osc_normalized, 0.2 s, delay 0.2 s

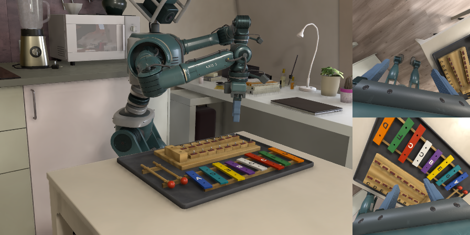R 402 -452 1016, -1 0 -100, 3 -100 0, 64. L 417 2 1113, 0 0 -100, 0 -100 0, 110. Base. Camera 369 -1697 1334, -13 96 -26, 99 14 2

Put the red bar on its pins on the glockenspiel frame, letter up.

[0.088, -0.017, -0.047, 0.003, 0.004, 0.419, 0.29, 0.000, 0.000, 0.000, 0.000, 0.000, 0.000, -1.00, 0.000, 0.000, 0.000]
